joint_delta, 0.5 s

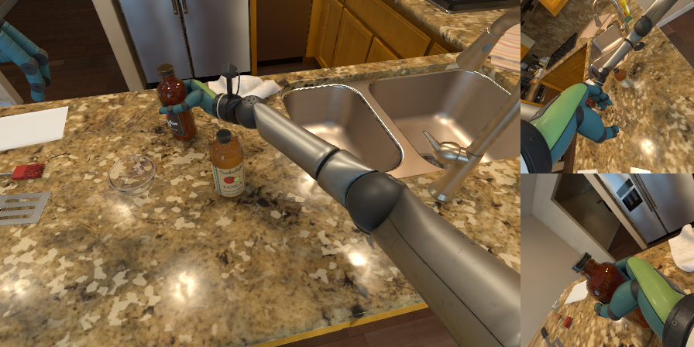R joints 62 -2 -61 43 130 -24 2, 697 210 110, -17 97 -15, 98 17 1, 50, tips 16 10 123, 21 75 125, 4 73 125, -13 77 121, -28 84 109. L joints 109 75 -78 107 120 -83 -24, 436 303 309, 0 0 -100, -46 89 0, 43, tips 15 -18 124, 24 -75 125, 6 -76 125, -10 -41 66, -22 -39 59. Head -2 50. Camera 126 -3 517, 64 -2 -77, -3 -100 0

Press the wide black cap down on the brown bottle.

R500513500510497495508541t499479499i500523500m500525500r500520500l500516496 L500500500501499501503501t500501500i500500500m500500500r500500500l501500499
